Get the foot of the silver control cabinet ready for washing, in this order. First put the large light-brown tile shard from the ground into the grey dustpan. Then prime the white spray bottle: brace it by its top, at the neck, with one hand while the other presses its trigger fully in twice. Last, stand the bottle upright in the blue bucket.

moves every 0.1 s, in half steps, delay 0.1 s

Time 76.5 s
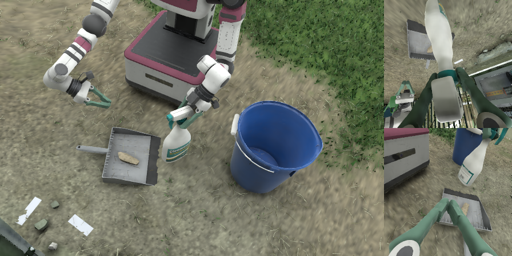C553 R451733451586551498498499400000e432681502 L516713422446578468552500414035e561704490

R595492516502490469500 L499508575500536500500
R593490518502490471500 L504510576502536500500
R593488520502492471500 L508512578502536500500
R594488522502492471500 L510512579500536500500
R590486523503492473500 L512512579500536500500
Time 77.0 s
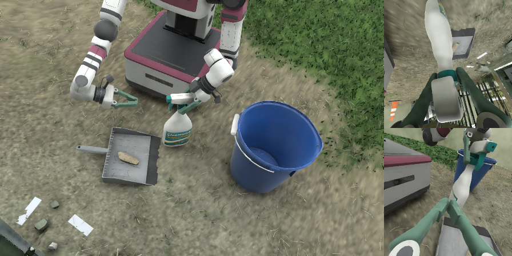C553 R481731456597522508508501400000e445685501 L517717445439578489517500401035e568706502

R582486524503494475500 L511518571502532500500
R571488521501494478500 L512526559502526500500
R554490515500496484500 L507530537502516502500
R536492510501498490500 L504530516502508500500
R519496506 L501516504
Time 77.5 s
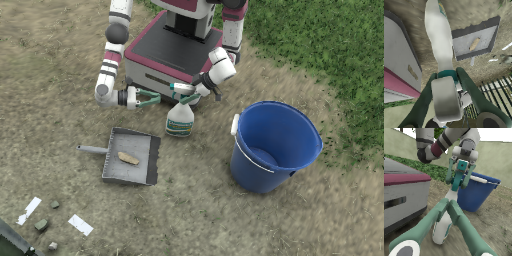C553 R500728461599502513513500401000e454687501 L520724459437578504494500400035e570707512

hold
hold
hold
R518494498500498500500
R538488495500496500500
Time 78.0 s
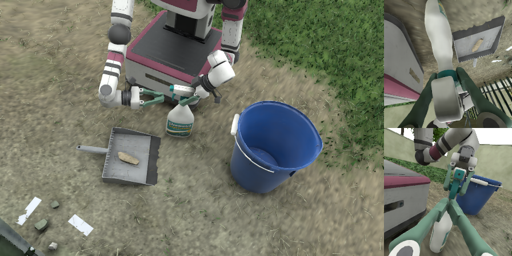C553 R502727461599501514514501401000e455687501 L520726460438578504493500400035e570707512

R542490497498496500500
R536496497
R534498498500500500500
R534498500
R536498499
